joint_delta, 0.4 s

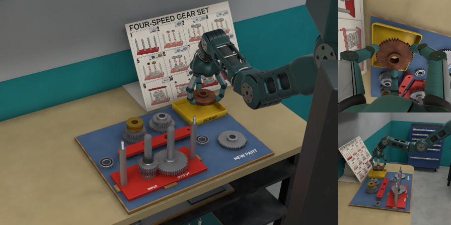R joints -24 42 58 -7 -60 -169, 621 232 80, 0 0 -100, -97 -26 0, 80, tips 0 -49 152, 42 24 152, -42 24 152. Torso joints 758. Base. Camera -778 336 989, 82 0 -58, 2 -100 2

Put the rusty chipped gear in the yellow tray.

R502494500502508499485t500515497i482488496m519487496 B500500500
